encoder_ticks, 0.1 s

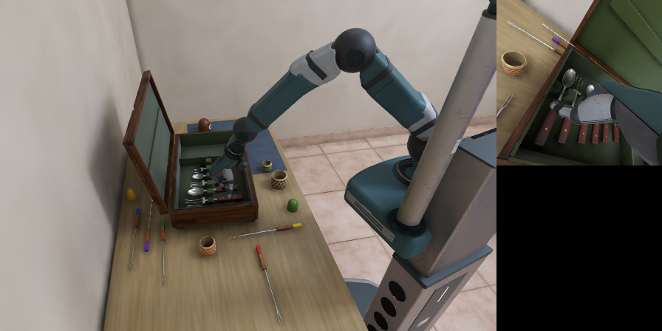R joints -54 40 100 17 -2, 380 465 99, -12 -21 -97, 54 80 -24, 0, tips 62 34 116, 20 43 118, 5 40 64. Torso joints 699. Base. Camera -370 748 842, 70 -34 -63, -43 -90 0
1432,2509,3181,2242,2021,0,62,34,116,20,43,118,5,40,64,699,0,0,2048

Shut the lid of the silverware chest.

1433,2507,3177,2250,2020,0,63,33,116,20,43,118,5,40,63,699,0,0,2048
